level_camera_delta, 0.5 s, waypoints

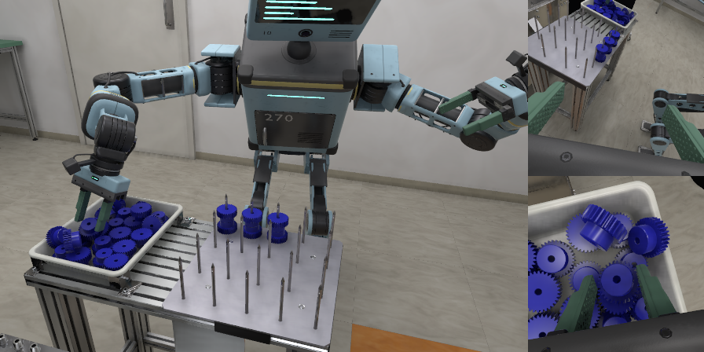R -380 481 722, -32 92 -25, -91 -22 34, 45. L 434 247 812, -87 50 1, -3 -8 100, 110. Base. Camera 555, 1 44 90, 100 -3 0

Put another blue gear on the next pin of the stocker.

R499504499498499500460 L500500500 B500501500
